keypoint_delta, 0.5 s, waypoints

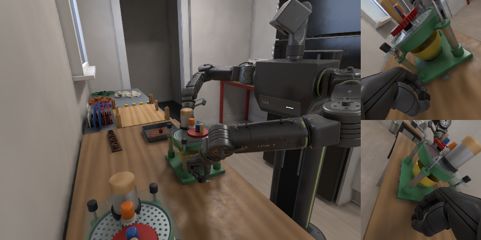R 30 404 937, -1 100 0, -19 0 -98, 13, tips 13 27 104, 20 52 105, 5 52 105, -8 33 49, -18 33 44. L 50 411 563, 0 100 0, 57 0 -82, 14, tips 13 -27 104, 20 -52 105, 6 -54 105, -9 -34 49, -18 -34 44. Base. Camera 480, -2 34 94, 100 5 0

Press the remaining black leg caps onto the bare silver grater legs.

R527381437497500488502500513t502510497i499494498m500496498r499501499l500501499 L589410536491499511511499491t501490497i499505499m499505498r500498498l500500500 B500500500
